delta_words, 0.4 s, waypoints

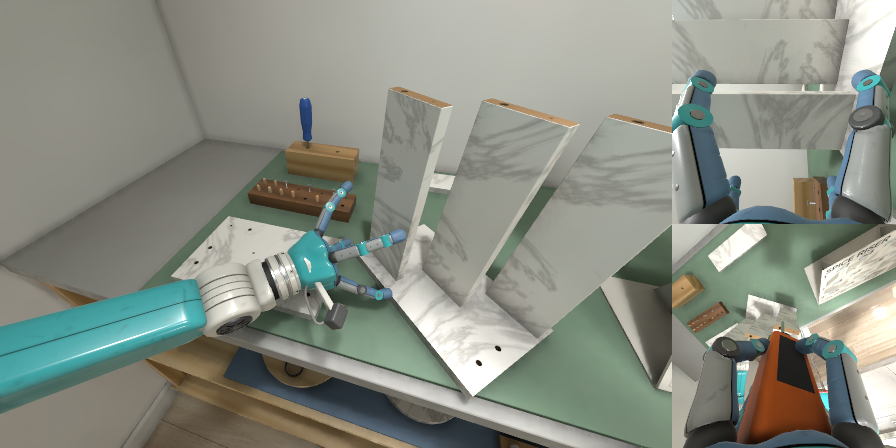R 309 -160 240, -3 100 2, -1 2 -100, 38, tips 0 -28 121, 26 0 122, 0 23 122, -25 0 122. L 52 273 276, 88 -2 48, 35 71 -62, 126, tips 0 86 115, 86 0 115, 0 -86 115, -86 0 115. Base. Head 16 41. Camera 382, 0 66 75, 100 0 0

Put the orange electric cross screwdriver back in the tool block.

R up 1 tipaway 0 close 14t500536475i453500457m500455456r547501457 L left 25 up 3 near 14 tipaway 0t500500500i500500500m500500499r500500500 B500500500 E499500
